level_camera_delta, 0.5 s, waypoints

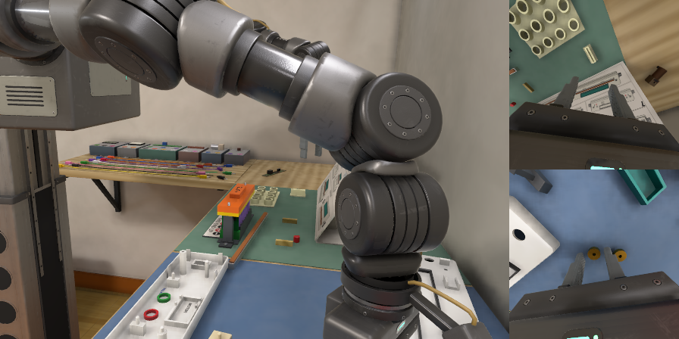R 120 313 298, 0 100 0, -69 0 -72, 36. L 180 195 1083, 0 100 0, 78 0 62, 55. Camera 337, 1 23 97, 100 -3 0

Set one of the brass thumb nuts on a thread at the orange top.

R500509500500501500478 L500500500
